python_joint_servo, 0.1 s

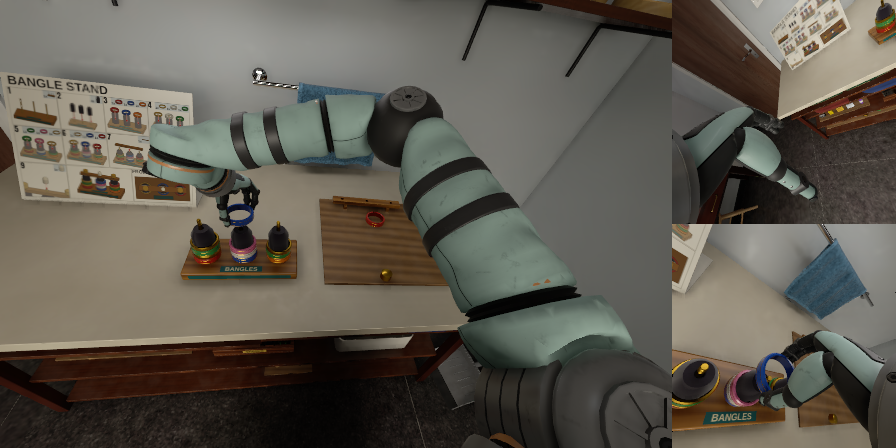R joints 115 47 -99 87 -140 112 -94, 612 -175 154, 0 0 -100, 51 -86 0, 52, tips 13 7 105, 17 71 106, 4 72 105. L joints -24 84 79 131 134 -112 69, 337 401 305, 0 0 -100, -100 0 0, 81, tips 13 10 103, 18 -89 104, 3 -90 105. Torso joints 161. Base. Head -37 31. Camera 189 -53 521, 55 -51 -66, -58 -80 14
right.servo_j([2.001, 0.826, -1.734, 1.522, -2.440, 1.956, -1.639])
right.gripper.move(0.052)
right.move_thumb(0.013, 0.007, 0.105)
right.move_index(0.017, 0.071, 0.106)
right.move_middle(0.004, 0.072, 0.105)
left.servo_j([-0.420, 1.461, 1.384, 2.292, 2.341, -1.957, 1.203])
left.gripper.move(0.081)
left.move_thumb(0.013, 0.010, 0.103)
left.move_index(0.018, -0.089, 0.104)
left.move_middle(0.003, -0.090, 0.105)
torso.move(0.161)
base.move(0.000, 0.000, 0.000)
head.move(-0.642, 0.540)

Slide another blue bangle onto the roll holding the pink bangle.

right.servo_j([1.987, 0.823, -1.735, 1.523, -2.446, 1.945, -1.626])
right.gripper.move(0.037)
right.move_thumb(0.014, 0.027, 0.103)
right.move_index(0.017, 0.057, 0.104)
right.move_middle(0.004, 0.066, 0.104)
head.move(-0.640, 0.541)
